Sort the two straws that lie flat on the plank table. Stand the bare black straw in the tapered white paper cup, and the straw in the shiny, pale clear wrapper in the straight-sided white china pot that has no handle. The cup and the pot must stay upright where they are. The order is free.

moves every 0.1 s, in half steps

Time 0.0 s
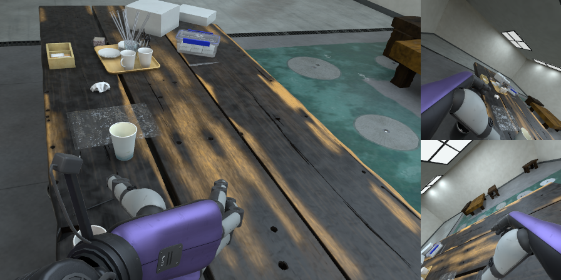C536 R493618369482540590598514514168t526482716i537682718m507683719r478684713l451681680e517665221 L330626437585531542543505410168t526518716i537318718m507317719r478316713l451319680e194677406

R498498498 L498498498
R500496496i499500500m500497500
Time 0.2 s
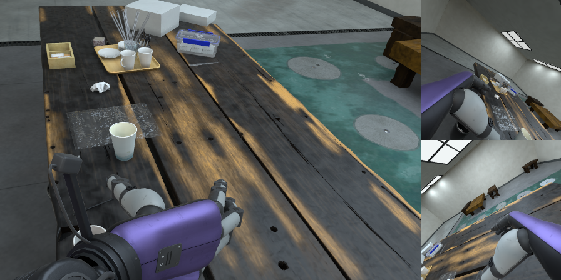C536 R493618369482540590598514513168t526482716i537682718m507683719r478684713l451681680e517665221 L330626437585531542543505410168t526518716i537318718m507317719r478316713l451319680e193677406

Ri496500500m500466497r500482502l500496502
Ri493500499m501423474r501428488l503461511
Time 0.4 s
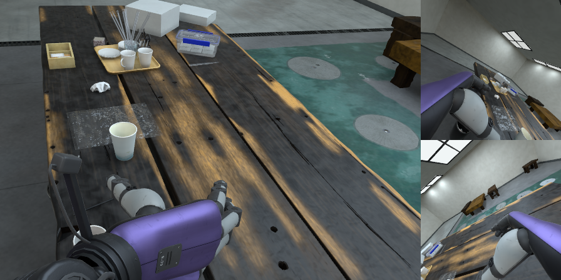C536 R493618369482540590598514513163t526482716i534682718m507659718r478671714l451677682e517665221 L330626437585531542543505410168t526518716i537318718m507317719r478316713l451319680e193677406

Ri492500499m503407433r503398448l510407492
Ri494501499m503435426r504416408l513396443
